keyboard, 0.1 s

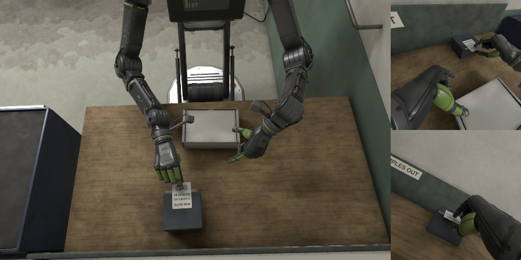R -78 844 178, 28 64 -72, 6 -76 -65, 5, tips 15 32 125, 15 62 126, 6 43 74, -10 40 66, -21 39 59. L 94 839 301, -57 77 27, 18 -20 96, 62, tips 15 6 124, 15 -100 126, 7 -43 75, -10 -40 66, -22 -39 60. Base. Camera 1774, -3 92 39, 100 4 0

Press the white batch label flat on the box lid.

R> x5 thumb 0 3 0 index 1 -3 0 L> x1
